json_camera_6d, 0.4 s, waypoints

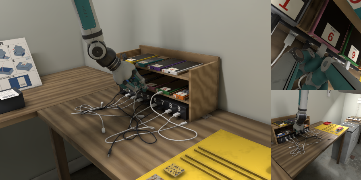R 24 -7 1105, 67 59 45, 36 27 -89, 3, tips 0 -2 139, -21 7 90, 4 14 148, 11 3 116, 9 -8 114. Base. Camera 459, -7 -94 -34
{"arm": {"position": [0.024, -0.007, 1.105], "rotation": [0.650, -0.760, 0.028, 0.356, 0.272, -0.894], "gripper": 0.003, "thumb": [0.000, -0.002, 0.139], "index": [-0.021, 0.007, 0.090], "middle": [0.004, 0.014, 0.148], "ring": [0.011, 0.003, 0.116], "little": [0.009, -0.008, 0.114]}, "base": [0.000, 0.000, 0.000]}

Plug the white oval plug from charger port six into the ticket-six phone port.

{"arm": {"position": [0.023, -0.006, 1.103], "rotation": [0.692, -0.722, -0.015, 0.360, 0.364, -0.859], "gripper": 0.005, "thumb": [0.000, 0.009, 0.131], "index": [-0.020, 0.006, 0.093], "middle": [0.007, 0.008, 0.146], "ring": [0.009, -0.009, 0.104], "little": [0.014, 0.003, 0.103]}, "base": [0.000, 0.000, 0.000]}
